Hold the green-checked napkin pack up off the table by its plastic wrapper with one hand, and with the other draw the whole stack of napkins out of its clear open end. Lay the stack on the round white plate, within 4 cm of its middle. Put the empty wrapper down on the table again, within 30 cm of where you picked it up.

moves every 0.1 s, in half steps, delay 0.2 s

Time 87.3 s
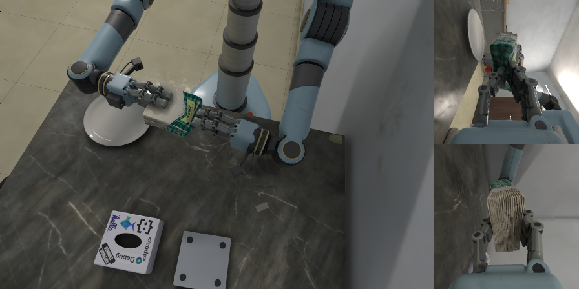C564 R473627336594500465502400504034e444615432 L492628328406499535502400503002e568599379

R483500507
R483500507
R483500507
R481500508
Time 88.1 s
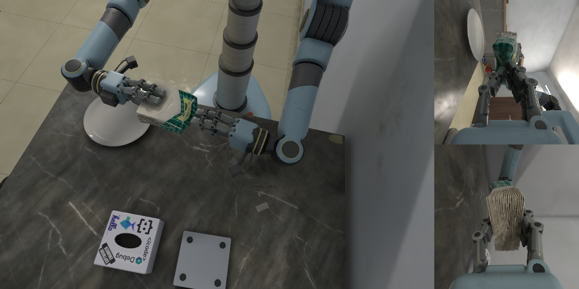C564 R469627338594500465501400504034e442615432 L491628328406499535502400503002e567599379

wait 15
R489500505501500502509
R485500506
R479502508
R478502509
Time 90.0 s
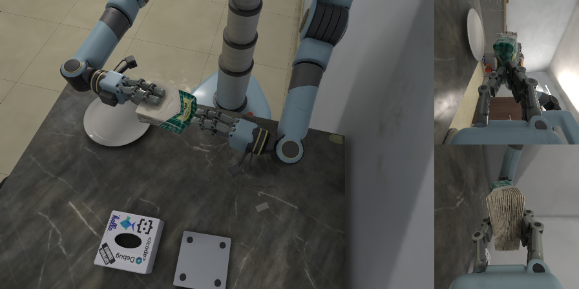C564 R468627338594500465502400504037e441614433 L492628328406499535502400503002e567599379

R476500509
R476500509
R479500508
R483500507
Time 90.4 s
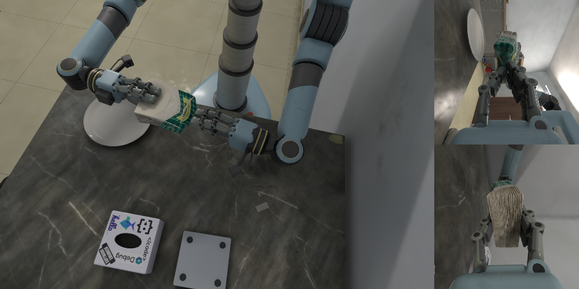C564 R465627339594500465502400504037e439614433 L492628328406499535502400503002e567599379

hold
hold
hold
hold
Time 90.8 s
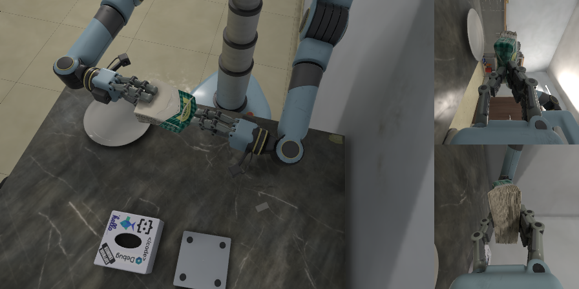C564 R464627340594500465502400504037e438614433 L492628328406499535502400503002e567599379

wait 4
R491500505500500500490
hold
hold
R492500502500500500488
hold
